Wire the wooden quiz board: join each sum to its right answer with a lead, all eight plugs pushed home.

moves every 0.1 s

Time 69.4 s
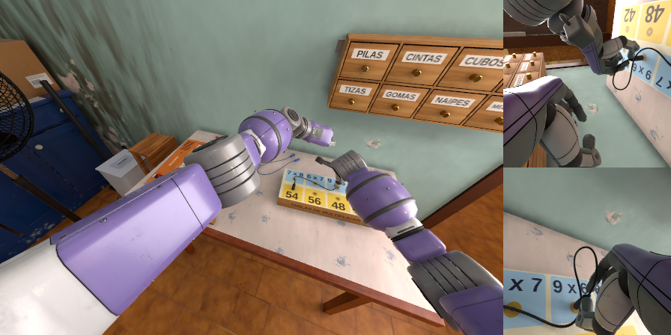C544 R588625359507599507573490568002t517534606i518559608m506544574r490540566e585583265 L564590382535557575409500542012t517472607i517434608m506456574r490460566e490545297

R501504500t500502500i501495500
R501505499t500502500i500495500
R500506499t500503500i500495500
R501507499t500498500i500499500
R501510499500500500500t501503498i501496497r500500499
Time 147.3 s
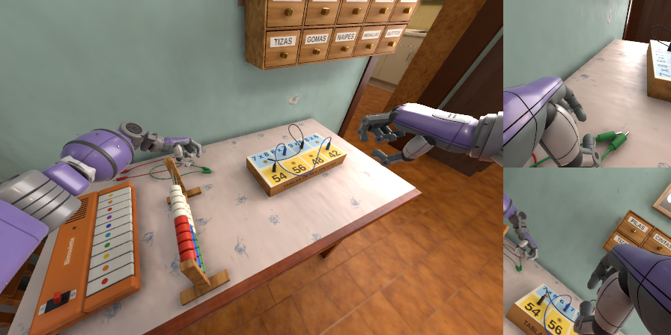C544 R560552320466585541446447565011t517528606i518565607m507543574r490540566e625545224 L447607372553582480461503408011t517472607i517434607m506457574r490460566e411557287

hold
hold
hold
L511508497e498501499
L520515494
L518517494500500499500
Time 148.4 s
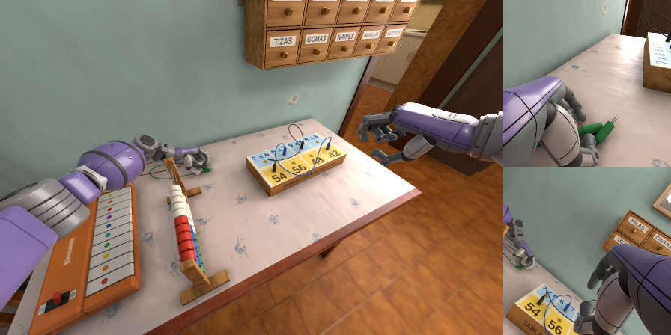C544 R560552320466585541446447565011t517528606i518565607m507543574r490540566e625545224 L454617370554582480461504408011t518472606i517434607m506457574r490460566e413561287

hold
hold
L499502500
hold
Lt499501500
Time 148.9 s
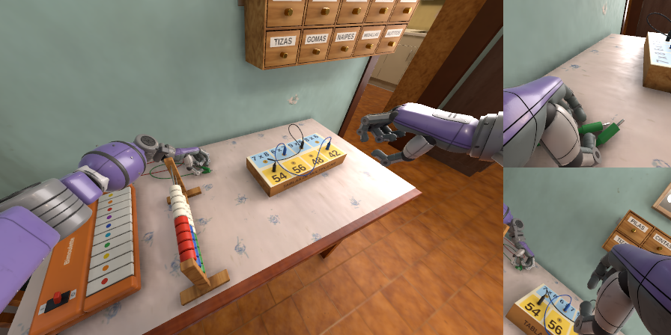C544 R560552320466585541446447565011t517528606i518565607m507543574r490540566e625545224 L455617370554582480461504408011t518471606i517434607m506457574r490460566e414561287

Lt498501500r500500501
hold
hold
hold
Lt499497500i500504500
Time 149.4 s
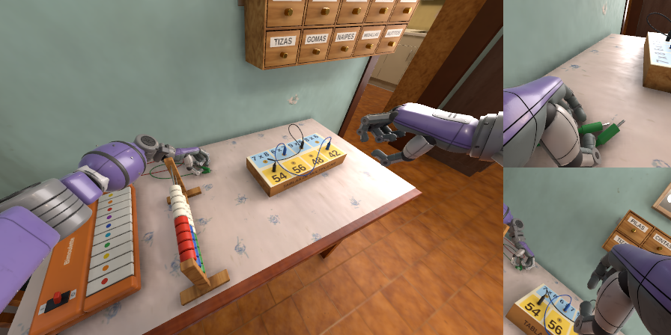C544 R560552320466585541446447565011t517528606i518565607m507543574r490540566e625545224 L455617370554582480461504408011t518472606i517434607m506457574r490460566e414561287

Lt500496500
Li501505500
Lt500497500i501505500
Li500505500
Lt499498500i500505500
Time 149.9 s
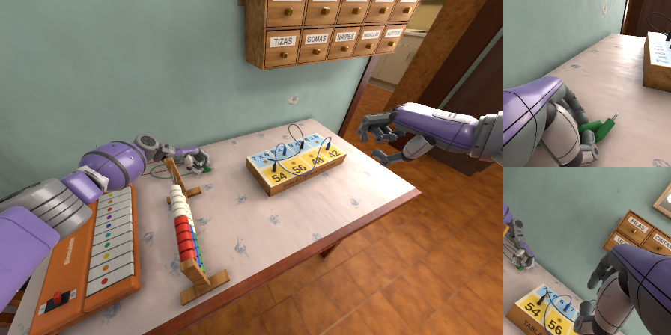C544 R560552320466585541446447565011t517528606i518565607m507543574r490540566e625545224 L455617370554582480461504408003t518467606i518441608m506457574r490460566e414561287

Lt499498500i500505500
Lt499497501i500501500
L500501500499501500500t500495498i501506497m500500499r500500499
Lt501485492i503515491m500500497r500500497
L500502500t502477485i505522484
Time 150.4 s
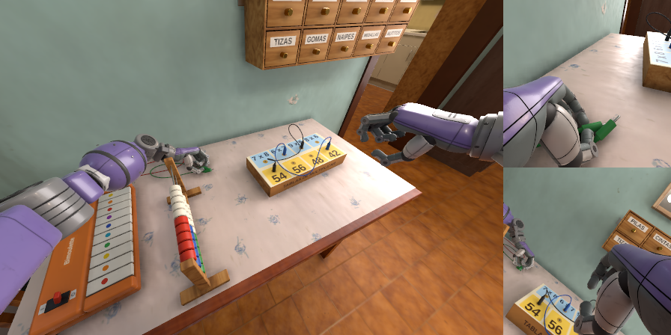C544 R560552320466585541446447565011t517528606i518565607m507543574r490540566e625545224 L455617370554582479460503408000t518465606i519444608m506457573r490460565e414561287

Lt503477484i505522483m500500497r500500497
L500501499t503476484i505523483m500500497r500500497
L500498499500499500500m500500497r500500497
L500495499m500500497r500500497
L500489500t503478486i505522484m500500497r500499497
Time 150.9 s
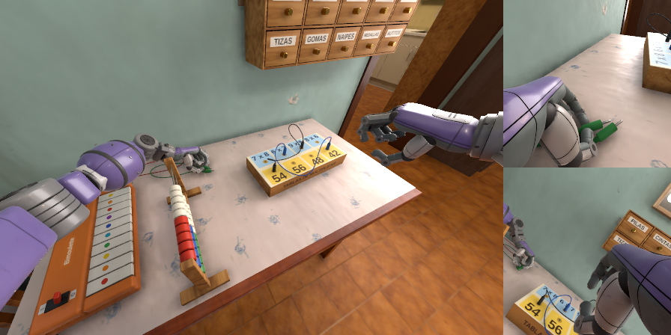C544 R560552320466585541446447565011t517528606i518565607m507543574r490540566e625545224 L455616369554582480461503408000t518464606i519444609m506457568r490460561e413561287

L500484500t502482489i504519487m500500497
L500479500t501486492i503515491m500500497r500499497
L500477500t501488493i503513492m500500497
L500476500r500499498
L500480500m500499498
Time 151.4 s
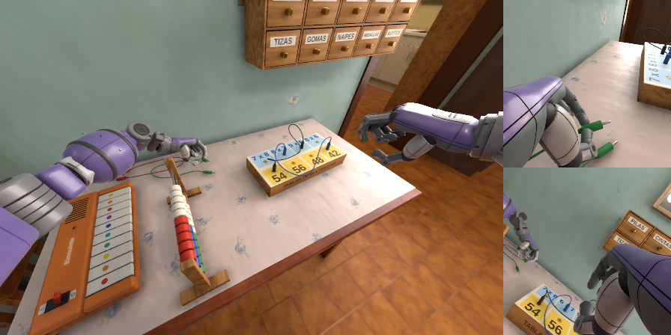C544 R560552320466585541446447565011t517528606i518565607m507543574r490540566e625545224 L455605369554582480461503408000t518464606i518444609m507456564r490458557e408557285

L500487500
Lm500499499r500499499
hold
hold
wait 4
R502494506501498496500 L510489499503502506500
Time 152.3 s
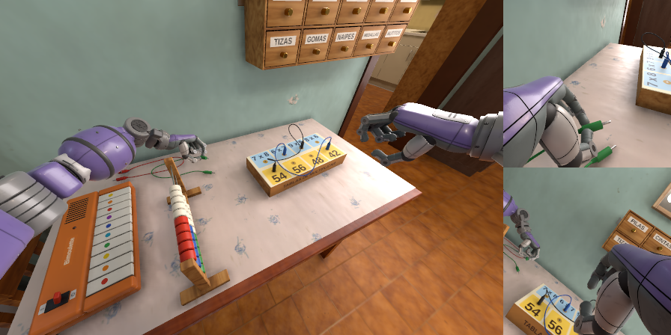C544 R560552320466585541446447565011t517528606i518565607m507543574r490540566e625545224 L455603369554582480461503408000t518465606i518444609m507455562r490457555e407556285

R504488513501496492500 L520478499505503512500e492481502
R505487519502494489500 L529473498507504516500t501486492i503514491e494475505
R505491523503492488500 L534475497508504517500t502484491i504517489e499475507
R506496527504491487500 L540476497509505518500t502481489i504519487
R507500530505491486500 L544477497510505520500t503479487i505520485
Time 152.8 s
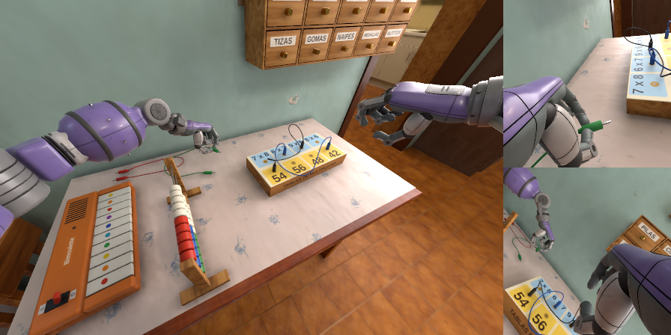C544 R563547330478588541429456556011t517528606i518565607m507543574r490540566e620551241 L469591369529595488454503411000t517464607i518444609m507455562r490457555e407544289

R509504532507491486500 L548480496511505521500t503477485i505522483
R509507533508490485500 L551482496512506522500t504475483i506524481
R510511535509489485500 L554485495513506522500t503477484i505523482
R510514536510488485500 L554487495514506522500e544482522
R510517535512487486500 L554491495515506522500e550484520
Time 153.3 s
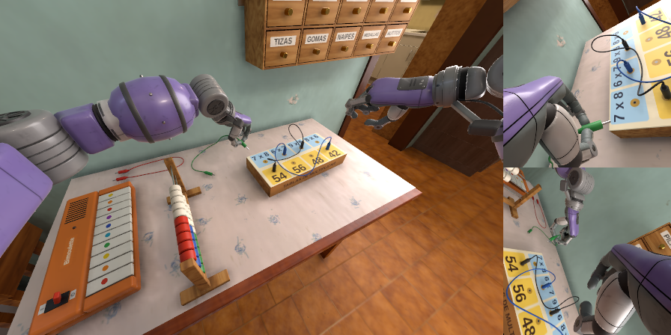C544 R568552348492586551411471534011t517528606i518565607m507543574r490540566e612553257 L494583367490599509444502417000t518464607i519444609m507455562r490457555e424535299

R511519534513487487500 L553494495515506522500t502481488i504520486e553487516
R511523535514487488500 L554498494515506521500t502483490i504518488e559491513
R511526534514487488500 L552501495516506520500m500499500e560494508
R511528532514487489500 L548505496515506519500t502486492i503515490
R510530530514486490500 L545510495515506518500i503514490
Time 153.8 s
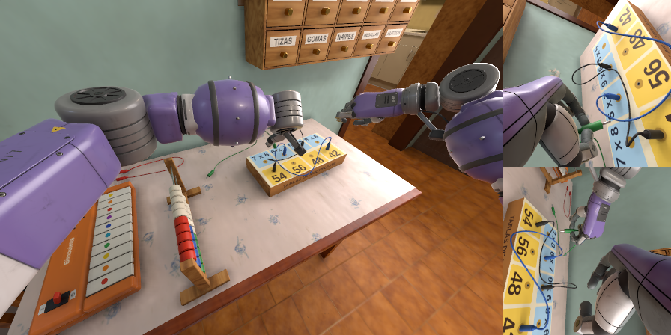C544 R574563367494573568401486506011t517528606i518565607m507543574r490540566e603555267 L520581366457582538435501424000t518464607i518444609m507455562r490457555e454531305

R510532527514487492500 L540514495514506516500t502487493i503514491
R509534524514488493500 L535518496514505515500t502485491i503515489
R507535520512489494500 L529522497513505513500i503515490e539526489
R506534515511490495500 L523524497511504511500t502486492e531533487
R503521508507494497500 L512516498507502506500t502484491i504516489e517523491
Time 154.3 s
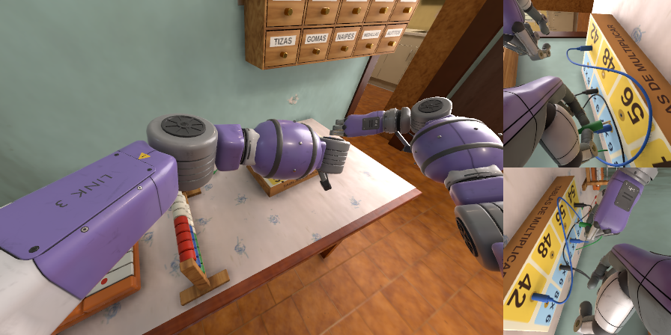C544 R578580379485557581402498482011t517528606i518565607m507543574r490540566e592556277 L536590365443558558428500430000t518465607i518444609m507454562r490457555e476541300

R501508503 L505506499503501503500t502481489i504518487
Lt502482489
Lt501486493i503514491m500500499r500499499
L499501500t502488493i503513491r500499500
L498503503
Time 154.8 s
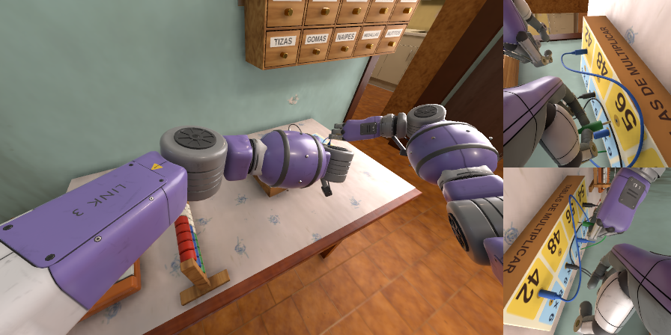C544 R578582380484555582402500480011t517528606i518565607m507543574r490540566e591556278 L538591365442555560428500431000t517465607i518444609m507454562r490456555e478543299

L498506506m500500501e497508498
L498506505e498511498
L499504502e497509498
R500500500 L500503500e498507498
L501503500e500507498
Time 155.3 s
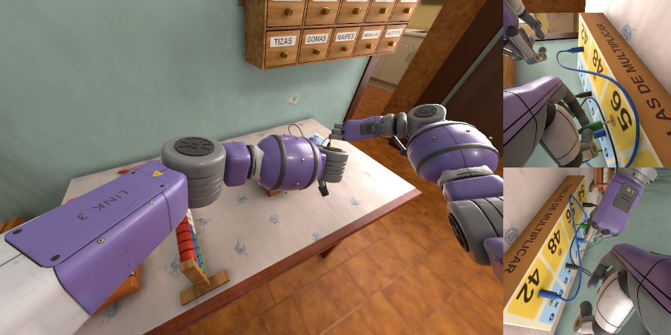C544 R578582380484555582402500481011t517528606i518565607m507543574r490540566e591556278 L537594366442555560428500431000t518465607i518445609m507454563r490456555e478548299

L501504500e499507498
L500504500e499507498
hold
hold
hold
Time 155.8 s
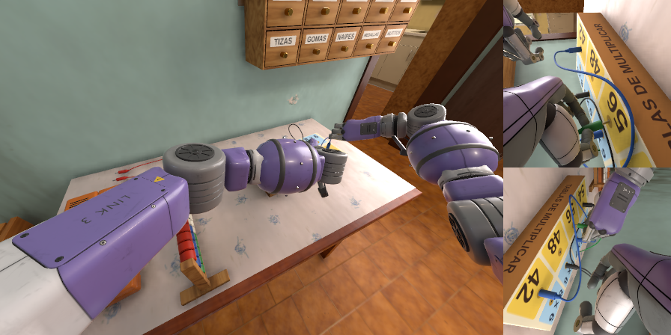C544 R578582380484555582402500481011t517528606i518565607m507543574r490540566e591556278 L537595366442555560428500431000t518465607i518445609m507454563r490456555e478550298

hold
L501504499502500501500
L502506498504500503500t501487493i503513492r500501500e505509495
L503507497505500504500t501485491i503515490e507512493
L503508497504500504500t502482490i504517488e507512493
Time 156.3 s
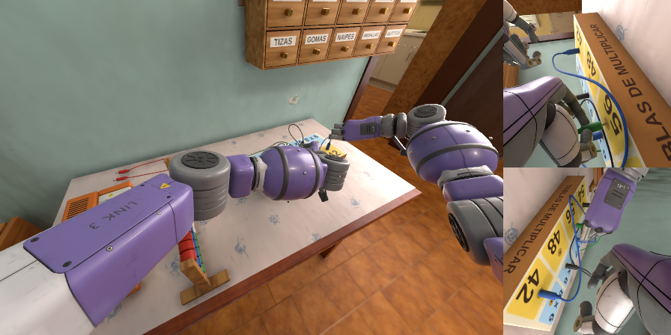C544 R578582380484555582402500481011t517528606i518565607m507543574r490540566e591556278 L538596366440549563428501431000t517465606i519444609m507454563r490457555e480553297

L502507498502500503500t503480488i504519486
Lt504478486i505521484
L499504499t505476484i506523482
Lt505475483i506524481
L499504500500500500500
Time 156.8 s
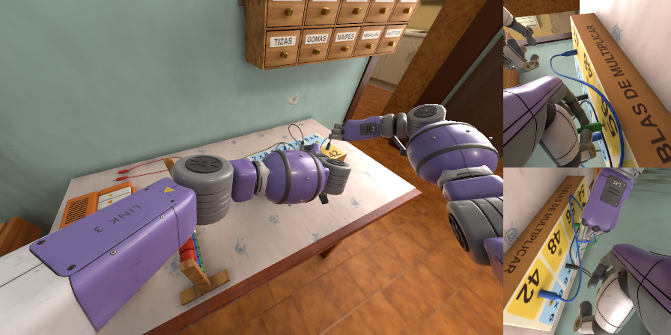C544 R578582380484555582402500481011t517528606i518565607m507543574r490540566e591556278 L538597366440547564428501431000t516464607i518444609m507454563r490457555e481554295

Lt504480488i504519486
L500503500t501493496i501507496
L500502500t500501500i500499500
L500501500t500502500e499504499
L499500500498501498500t501502500i500498500
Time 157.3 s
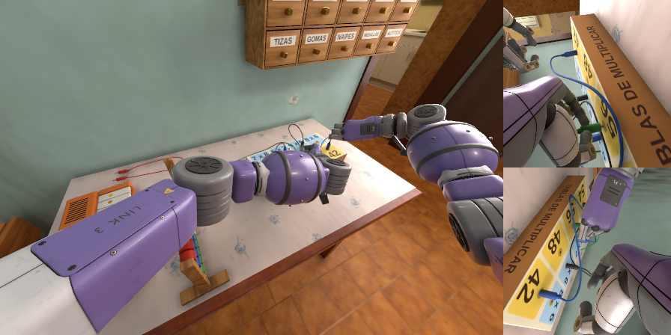C544 R578582380484555582402500481011t517528606i518565607m507543574r490540566e591556278 L539597365440548564428501431002t516466607i518443609m507454563r490457555e481555295

L498499501489504491500t501503500i500498499
L498496502479507482500t500505500i499493499m500501502r500501502
L497494502474509478500t500504500m500502506r500501505
L497493501473510477500t501501500m500502507r500502507
L498494501475510478500i500499499m500501507r500502507
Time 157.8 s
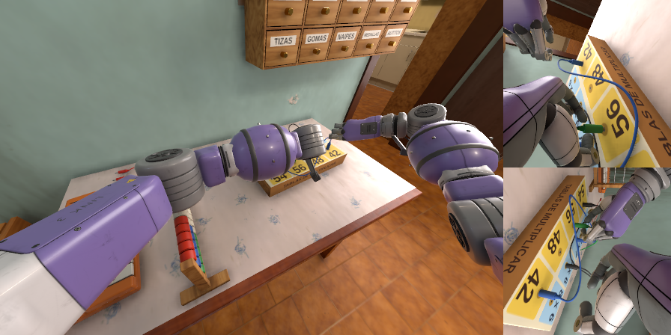C544 R578582380484555582402500481011t517528606i518565607m507543574r490540566e591556278 L539596365465581547420501440009t516471606i517436608m507456568r490458560e466554300

L498495502476509479500m500500506r500501505
L498496502477508480500r500500503
L498496503479507481500r500500502
L498497502482506484500m500500502
L498498501484505486500
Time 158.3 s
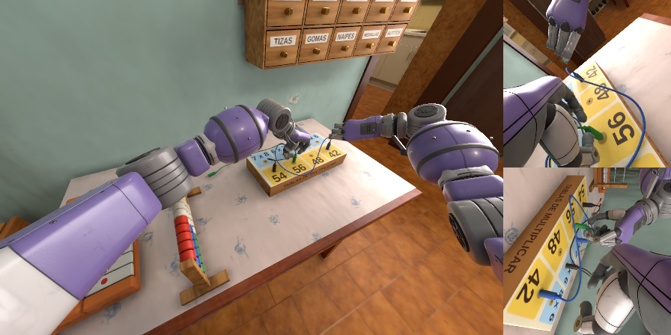C544 R578582380484555582402500481011t517528606i518565607m507543574r490540566e591556278 L539594364504599511413509451008t517470606i518436608m507457574r490460566e459554301

L499499500490504491500m499500502
hold
hold
Lm500499500
Lt500498500i500503500
L501501502t500495500i500505500m500500499
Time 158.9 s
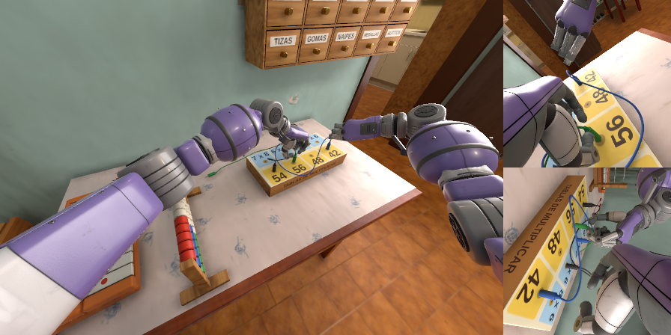C544 R578582380484555582402500481011t517528606i518565607m507543574r490540566e591556278 L539594364510599505413511453008t517469606i518436608m506456575r490460566e460554301

L501501503500499501500
Li500505500
Li500505500
L499502499t500499500i500505500
L499504499t501498500i501505500
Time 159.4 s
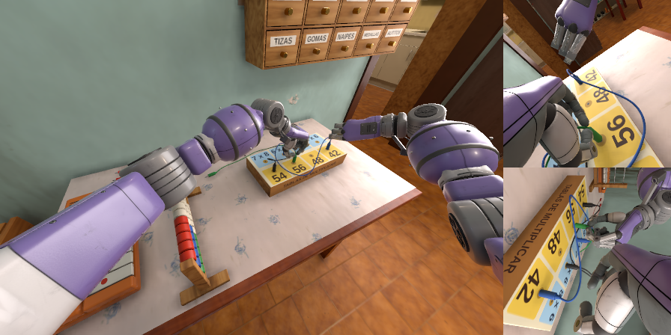C544 R578582380484555582402500481011t517528606i518565607m507543574r490540566e591556278 L539595365509599505413510452000t517464607i518444608m506457574r490460566e461554301

L500506499i501505500
L500508499t500497500i500500499
L499511498t500500499i500502498
L499513499t501496498i501506497m500499499r500500498
L499513500t501493497i502511496m500500497r500500497
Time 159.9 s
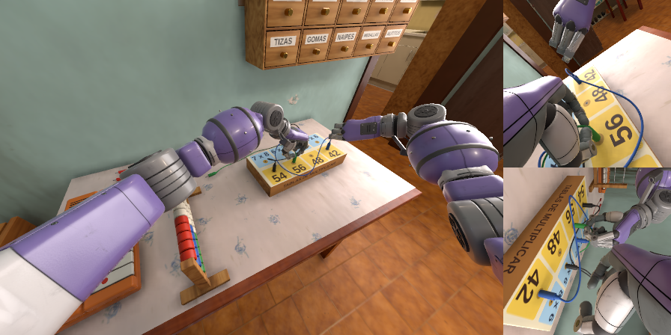C544 R578582380484555582402500481011t517528606i518565607m507543574r490540566e591556278 L539596365510599506413511452000t517463604i519444607m506457573r490460566e461555301

Lt501492497i502511496
Li501511495m500500497r500500497
Lm500500497r500500497
Lm501500497
Li497509496m501500497r500500497
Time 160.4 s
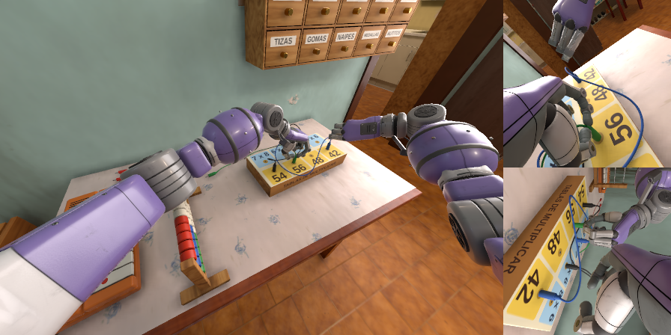C544 R578582380484555582402500481011t517528606i518565607m507543574r490540566e591556278 L539597365509599506413511452000t516463605i525447607m506456568r490460561e461555300

hold
Lm500500497r500499497
hold
L500510499m500500497r500499498
L500513499
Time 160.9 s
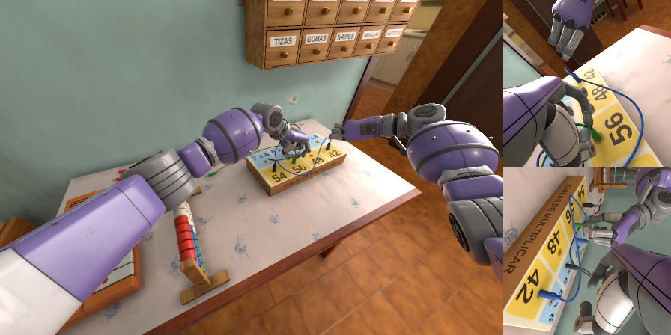C544 R578582380484555582402500481011t517528606i518565607m507543574r490540566e591556278 L539597365510599506413511452000t516463604i525447607m507456564r490459557e461555300

L499515499
L499517499m500499499r500498499
L499519499
L499522498
L499522498
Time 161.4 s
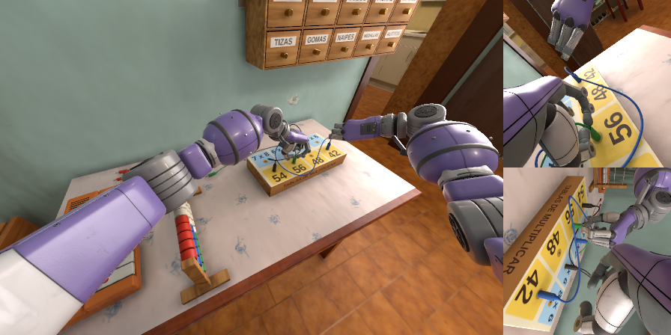C544 R578582380484555582402500481011t517528606i518565607m507543574r490540566e591556278 L540597365511599507413512452000t516463603i525447605m507455563r490457556e461556301

hold
hold
L500513499499500501500i496507498e499501500
L500506500t503497501i495502500m500501503r500502503
L500503500500500501500t502504504i494494502m500501506r500503506
L500501501t503508503i496489501m500502509r500501506
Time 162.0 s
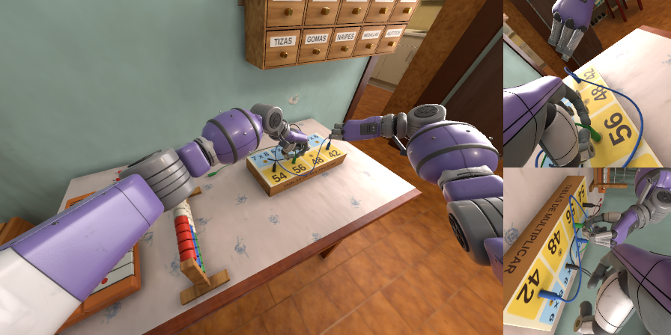C544 R578582380484555582402500481011t517528606i518565607m507543574r490540566e591556278 L539597365510599506413512452000t515463604i521445607m507456564r490458557e460555301

L500497500t502510504i497488501m500501508r500502507
L501490499t501510504i498493501m499500506r500501505
L501480500t500504500i499498500m499499504
R500498499499501500500 L498474499500499499500t500500499m500499502
R497485491495506502500 L488469495501499498500m500499500
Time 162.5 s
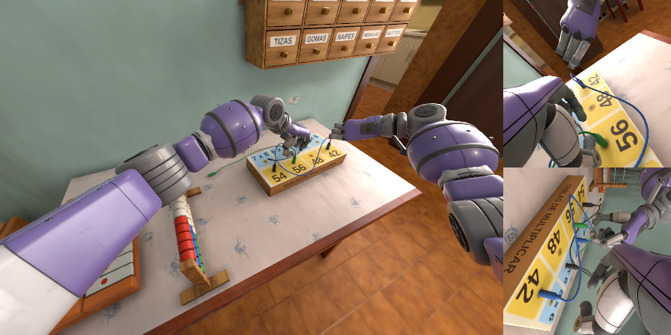C544 R578582380484555582402500481011t517528606i518565607m507543574r490540566e591556277 L539590365510599506413512452013t518473607i518434608m506457575r490460566e459552301

R493472482490511504500 L477465490502498496500
R489464473486514507500 L465463485503497495500
R488464469484515509500 L457463481503497494500
R487465465483516511500e525492477 L450464478503497493500t500499500e438499489
R486466462482517513500 L445463475503497493500
